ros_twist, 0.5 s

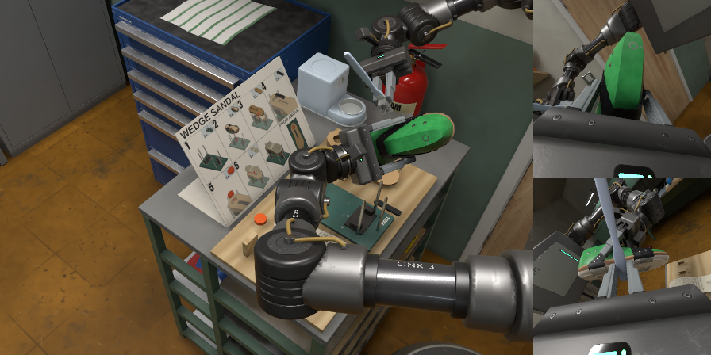R 490 -122 414, -37 92 -12, 80 25 -54, 17. L 405 -31 403, -61 -79 7, -57 38 -73, 72. Base. Camera 251 726 1096, 36 -56 -74, -85 -53 0

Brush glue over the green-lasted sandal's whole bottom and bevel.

right_twist: {linear: {x: -0.009, y: -0.010, z: 0.009}, angular: {x: -0.05, y: -0.02, z: -0.03}}
right_gripper: {position: 0.000}
left_twist: {linear: {x: 0.000, y: 0.000, z: 0.000}, angular: {x: 0.00, y: 0.00, z: 0.00}}
left_gripper: {position: 0.063}
cmd_vel: {linear: {x: 0.000, y: 0.000}, angular: {z: 0.000}}
